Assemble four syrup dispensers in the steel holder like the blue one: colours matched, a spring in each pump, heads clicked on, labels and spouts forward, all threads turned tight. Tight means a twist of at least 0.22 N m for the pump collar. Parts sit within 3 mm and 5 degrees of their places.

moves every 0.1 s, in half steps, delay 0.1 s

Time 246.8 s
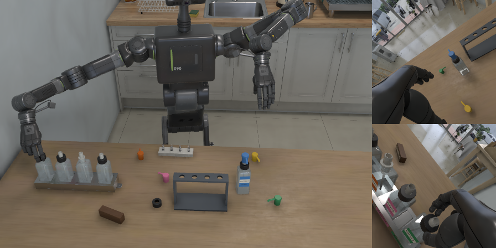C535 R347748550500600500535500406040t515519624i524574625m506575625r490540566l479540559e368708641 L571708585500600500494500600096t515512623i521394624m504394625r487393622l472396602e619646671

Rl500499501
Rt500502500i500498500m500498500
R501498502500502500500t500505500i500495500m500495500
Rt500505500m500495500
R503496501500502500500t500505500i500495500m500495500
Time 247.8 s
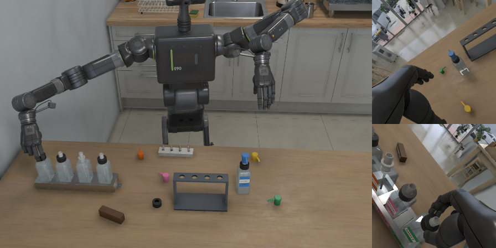C535 R347748550500600500530500405031t515523624i524569625m506569625r490540565l479539559e368708642 L571708585500600500494500600096t515512623i521394624m504394625r487393622l472396602e619646671

R501498504500582500500t502518496i499491498m500492498r500500497l501501497
R503498503500586500500m500491497r500500497l501501497
R503496501500588500500
R502498499500592500500r500500497l500500498
R502498499500600500500
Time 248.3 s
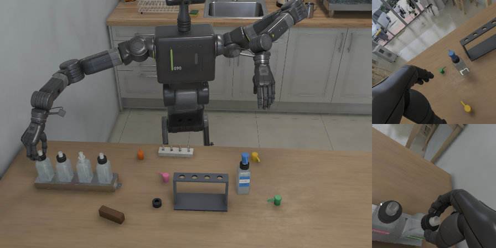C535 R347748551500600501450501413029t514524624i524569625m507569625r491540560l479540554e364705650 L571708586500600500494500600096t515512623i521394624m504394625r487393622l472396602e619646671

R502498499500606500500r500501497l500500498
R501498502501610502500
R501498502501612502500
R503498501500614500500r499501499l500501499
R505498502502606499500
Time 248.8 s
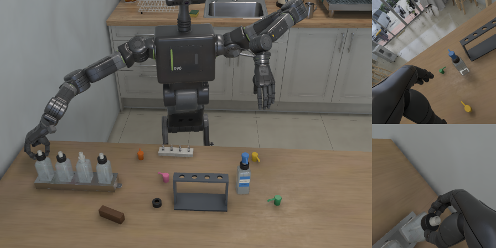C535 R347748551500600499401500485029t514524624i524569625m507569625r491541557l479540552e372711636 L571708586500600500494500600096t515512623i521394624m504394625r487393622l472396602e619646671

R505498502502592499500
R505500502502582499500r500501499l500501499
R506498504503558501500
R504498505503524501500
R501498504500506500500
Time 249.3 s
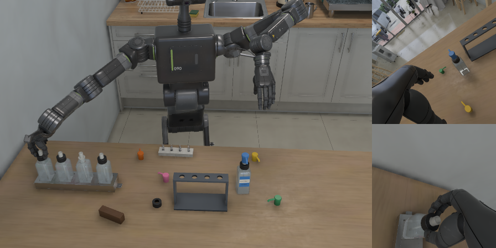C535 R347748551500600500415500552029t514524624i524569625m507569625r490542556l478542551e390707614 L571708585500600500494500600096t515512623i521394624m504394625r487393622l472396602e619646671

hold
Rt503516496i499492498m499492497r500501500
Rt501507499i499496499m500496499
R501498502500496500500t500499500i500501500m500501500r500499500
R500498500500474500500r500499500
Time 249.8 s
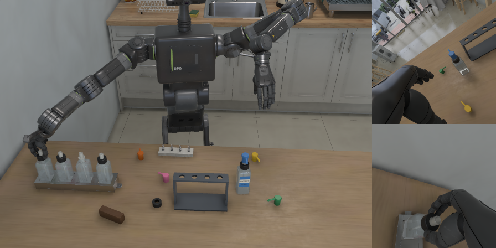C535 R347748551500600500415500553030t515524624i524569625m507569625r490543556l478542551e390707614 L571708585500600500494500600096t515512623i521394624m504394625r487393622l472396602e619646671

R499498503500444500500t500499500i500502500m500502500
R499498504500422500500t500498500i500502500m500502500
R499498504499408498500t500496500i500504500m500504500
R501496502499396498500e428496594
R500496500499390498500r500499502l500499502
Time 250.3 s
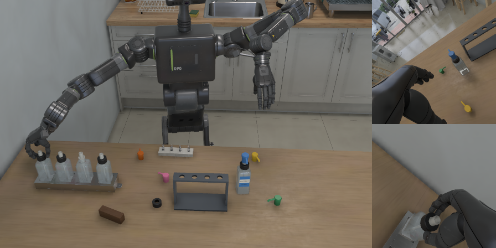C535 R347748551500600501400500493038t515520624i524573625m507573625r490542556l478542551e378713629 L571708585500600500494500600096t515512623i521394624m504394625r487393622l472396602e619646671

R502496499499390498500m500501500r500499503l500499503
R502496499497392499500r500499507l501498506
R502496499497396499500l500499504
R501496497497402499500r500500504e481474535
R501496497497410499500r500500502l500500502
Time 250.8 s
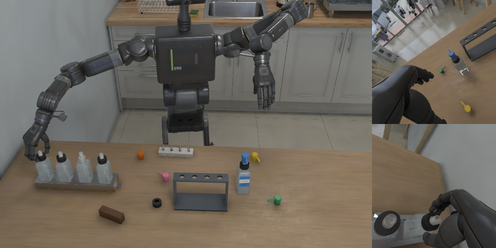C535 R348748551500600501451501413041t515518624i524575625m507575625r490540563l478540556e365707649 L571708586500600500494500600096t515512623i521394624m504394625r487393622l472396602e619646671

R499494498497416499500r500500502
R499496498499416498500r500500502
R501496497499416498500l500500502
R502498499498438501500
R504498499498472501500
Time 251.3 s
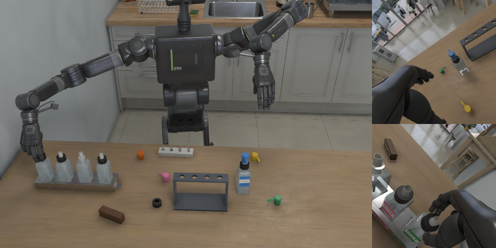C535 R347748550500600500528500404041t515518624i524575625m507575625r490540566l478539559e367708643 L571708585500600500494500600096t515512623i521394624m504394625r487393622l472396602e619646671

R503498501l501500500
hold
hold
hold
Rt500504500i500496500m500496500
Rt500505500i500495500m500495500
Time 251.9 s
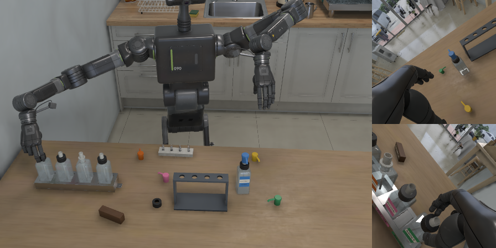C535 R347748550500600500531500405041t515518624i524575625m507575625r490540566l479539559e368708643 L571708586500600500494500600096t515512623i521394624m504394625r487393622l472396602e619646671

R502498499500502500500t500505500i500495500m500495500
Rt500505500i500495500m500495500
R503496501500502500500t500499500i500495500m500499500
R501496502500508500500t500499500i500494500
R501498502501536502500t501506499i499498499m500497499
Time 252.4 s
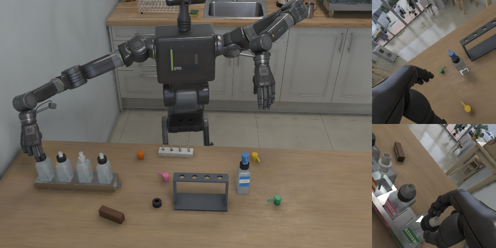C535 R347748550500600500529500404032t515522625i524568626m507570626r490540566l479539559e368708643 L571708586500600500494500600096t515512623i521394624m504394625r487393622l472396602e619646671

R501498502501566502500t501515497i499497499m499494498r500500498l500500498
R501498504500580500500t502514498i499498499m499495499r500500497
R503498501499584498500t502513497i499496499m500494498l500500497
R503498501500586500500t502513497i499494499m500493498r500500497
R502498499500594500500i499493498r500500497l501501498
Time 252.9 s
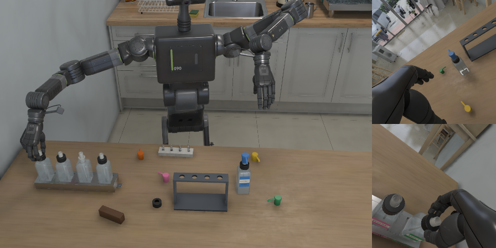C535 R347748551500600501468501405030t514524624i524568626m506569626r490540563l479540557e364706651 L571708586500600500494500600096t515512623i521394624m504394625r487393622l472396602e619646671

R502498499500604500500t502515496m500492497l501501498
R503500501500608500500t502516496i499492498m500491497r500500497l500501498
R503498501501610502500t502517496l500500498
R501498502501612502500r499501497l500500498
R503500501500612500500i498492498l500501498
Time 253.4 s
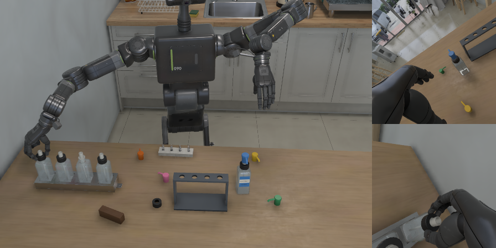C535 R347748551500600500408500462029t514524624i524567625m506569625r491540559l479541554e370711640 L571708586500600500494500600096t515512623i521394624m504394625r487393622l472396602e619646671

R505500502502602499500
R505500502502590499500
R503498503502574499500t503517496r500501499l500500499
R503498503502546499500
hold
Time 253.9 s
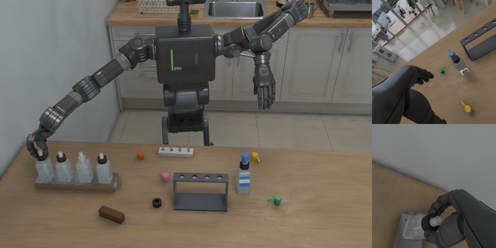C535 R347748551500600499411501546029t514524624i524567625m506569625r490541557l478542552e388709616 L571708585500600500494500600096t515512623i521394624m504394625r487393622l472396602e619646671

Rr500502499
R501498504
hold
hold
Rt502512498i499494499m500493498
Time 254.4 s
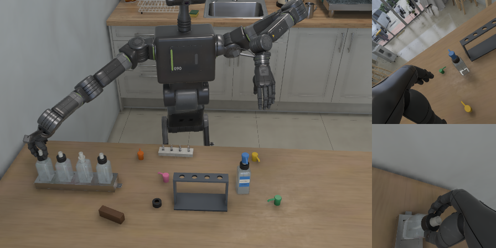C535 R347748551500600500415500552029t514524624i524567625m506569625r490543556l478541551e390708614 L571708585500600500494500600096t515512623i521394624m504394625r487393622l472396602e619646671

R503498501500494500500t501504500i500498500m500498500
R501498502500464500500t500499500i500501500m500501500e461518538
R499498503500436500500t500499500i500501500m500502500
R498500505500416500500t499498500i500502500m500502500
R499498503499402498500t499498500i500502500m500503500
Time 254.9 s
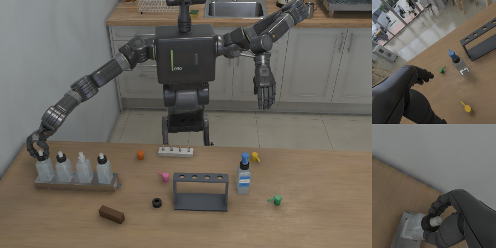C535 R347748551500600500403500523033t515522625i524569626m506571626r490543556l478541551e383711621 L571708585500600500494500600096t515512623i521394624m504394625r487393622l472396602e619646671

R500496500499394498500t499496500i500505500m500504500r500499502l500499501e432494595
R502494499497394499500r500498503l500499503
R502496499497394499500t500499500r500498507
R502496499497394499500r500499504l501499505
R502496499497396499500
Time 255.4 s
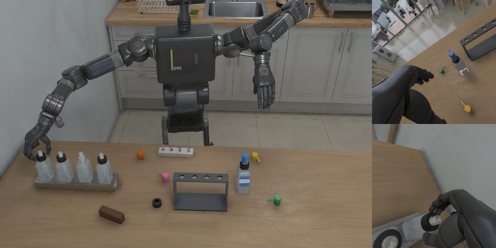C535 R347749551500600501426501433041t515518625i524574626m507575626r490541561l478540554e367710644 L571708586500600500494500600096t515512623i521394624m504394625r487393622l472396602e619646671

R499494498497406499500r500500502l500500503e483474530
R499494498497412499500l500500502
R499494498497416499500r500500502
R499496498497414499500r500500502l501500501
R501498497498430501500l501500501
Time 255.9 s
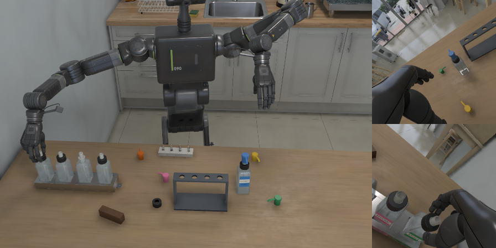C535 R347748551500600501501501400041t515519625i524574626m507575626r490541564l478540558e364706650 L571708586500600500494500600096t515512623i521394624m504394625r487393622l472396602e619646671

R504498499500464500500
R503498501500488500500r500499501l500499501
hold
Rr500499501
Rt500506500i500494500m500494500
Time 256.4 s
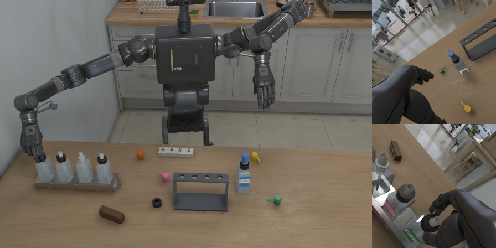C535 R347748550500600500525500403041t515519625i524574626m506575626r490540566l479539560e367707644 L571708585500600500494500600096t515512623i521394624m504394625r487393622l472396602e619646671

R503496501500502500500
Rt500506500i500494500m500494500
R502498499501502502500t500501500i500496500
R502498499501502502500t501508498i499496499m500497498r500500499
R503498501500502500500t501515496i499494498m500494497r500500497l501501498
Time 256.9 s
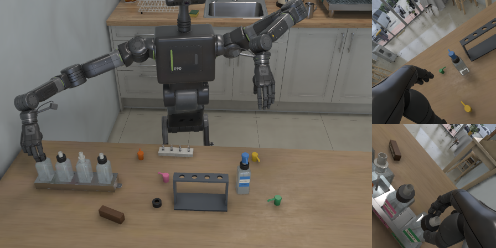C535 R347748550500600500524500403032t515522625i524568626m507570626r490540566l479539560e367707645 L571708586500600500494500600096t515512623i521394624m504394625r487393622l472396602e619646671

R501498502500518500500t502520495i498492498m499492497
R500496500500550500500r500500497l501500497
R501498502500574500500i499491498r500500497l501500497
R501498504500584500500r500500497
R503498501500584500500m500491497r500500497l500500498
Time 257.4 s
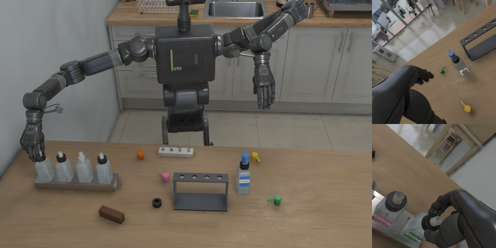C535 R347748551500600501485501401029t514525624i524568626m506570625r490540561l479539556e364706650 L571708586500600500494500600096t515512623i521394624m504394625r487393622l472396602e619646671

R502498499500590500500r500500497l500500498
R502498499500598500500
R503498501501604502500r500501498l500501498
R501498502501608502500
R501498502500608500500
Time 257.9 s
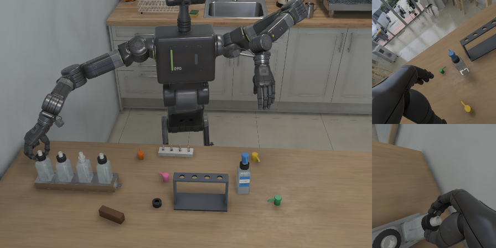C535 R347748551500600500410500457029t514524624i524568626m506570625r491540558l479540553e369710641 L571708586500600500494500600096t515512623i521394624m504394625r487393622l472396602e619646671

R503500501500608500500r499501499l500501499
R505500502503602501500
R505500502503594501500
R503500503502584499500r500501499l500501499
R503498503502556499500
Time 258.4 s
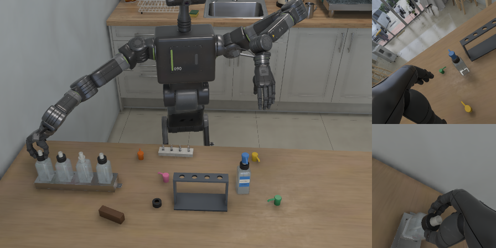C535 R347749551500600499410500543029t514524624i524568626m506570625r490541557l478541552e387710618 L571708585500600500494500600096t515512623i521394624m504394625r487393622l472396602e619646671

R503498503
hold
hold
hold
hold
